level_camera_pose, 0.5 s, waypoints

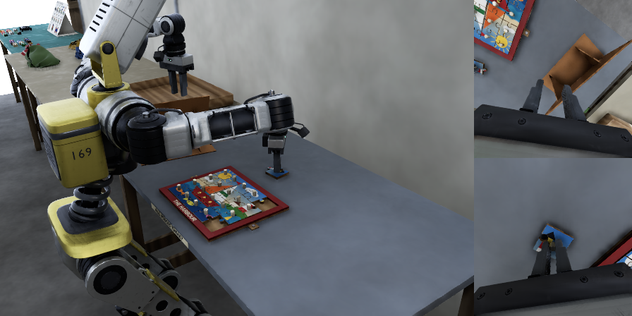R 100 661 1268, 0 100 0, -16 0 -99, 10. L -206 436 1394, 0 100 0, -76 0 65, 34. Base. Camera 1486, -2 44 90, 100 4 0
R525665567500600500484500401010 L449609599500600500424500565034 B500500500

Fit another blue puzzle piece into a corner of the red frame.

R524657564500600500507500400000
